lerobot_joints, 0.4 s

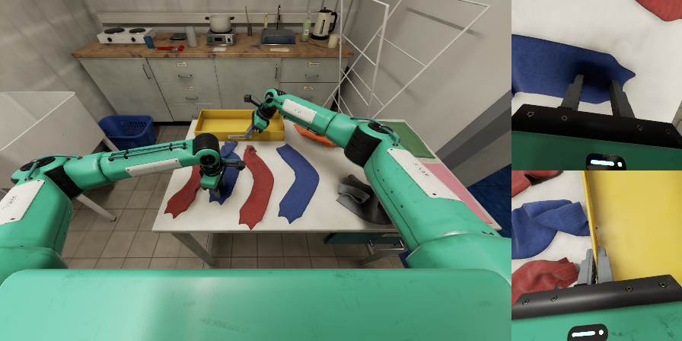R joints 77 10 -83 51 -74 64 -58, 756 41 905, 0 57 -82, 100 0 0, 5. L joints 68 40 -82 118 72 -92 -25, 473 136 878, 0 -1 -100, -98 20 0, 40. Torso joints 642. Base. Head 0 52. Camera 132 1 1426, 62 0 -79, 0 -100 0
{"right_j1.pos": 76.9, "right_j2.pos": 10.2, "right_j3.pos": -83.0, "right_j4.pos": 50.7, "right_j5.pos": -74.1, "right_j6.pos": 64.3, "right_j7.pos": -57.8, "right_grip.pos": 4, "left_j1.pos": 67.7, "left_j2.pos": 40.1, "left_j3.pos": -82.5, "left_j4.pos": 118.5, "left_j5.pos": 71.5, "left_j6.pos": -91.5, "left_j7.pos": -24.8, "left_grip.pos": 36, "t1.pos": 641.7, "forward.pos": 0.0, "left.pos": 0.0, "turn_left.pos": 0.0, "pan.pos": -0.1, "tilt.pos": 51.6}

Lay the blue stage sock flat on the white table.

{"right_j1.pos": 76.9, "right_j2.pos": 10.4, "right_j3.pos": -83.0, "right_j4.pos": 51.2, "right_j5.pos": -74.3, "right_j6.pos": 63.9, "right_j7.pos": -57.7, "right_grip.pos": 0, "left_j1.pos": 67.5, "left_j2.pos": 40.1, "left_j3.pos": -82.6, "left_j4.pos": 118.4, "left_j5.pos": 71.2, "left_j6.pos": -91.3, "left_j7.pos": -24.7, "left_grip.pos": 36, "t1.pos": 641.7, "forward.pos": 0.0, "left.pos": 0.2, "turn_left.pos": 0.0, "pan.pos": 0.0, "tilt.pos": 51.6}
